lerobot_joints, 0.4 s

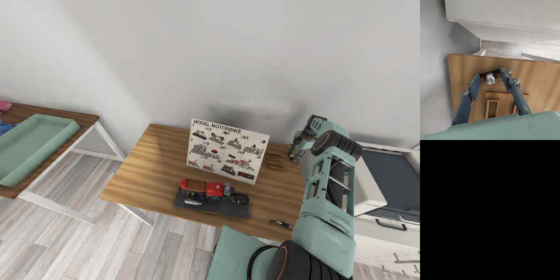R joints 13 84 11 37 -13 60 54, 698 -116 24, -1 0 -100, -86 -51 1, 53. Torso joints 451. Base. Camera -8 165 804, 60 25 -76, 38 -92 0
{"j1.pos": 13.5, "j2.pos": 84.0, "j3.pos": 11.3, "j4.pos": 36.9, "j5.pos": -13.0, "j6.pos": 60.4, "j7.pos": 53.5, "grip.pos": 38, "t1.pos": 451.2, "forward.pos": 0.0, "left.pos": 0.0, "turn_left.pos": 0.0}

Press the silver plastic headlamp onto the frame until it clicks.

{"j1.pos": 13.5, "j2.pos": 84.0, "j3.pos": 11.3, "j4.pos": 36.9, "j5.pos": -13.0, "j6.pos": 60.3, "j7.pos": 53.5, "grip.pos": 29, "t1.pos": 451.2, "forward.pos": -0.1, "left.pos": -0.1, "turn_left.pos": 0.0}
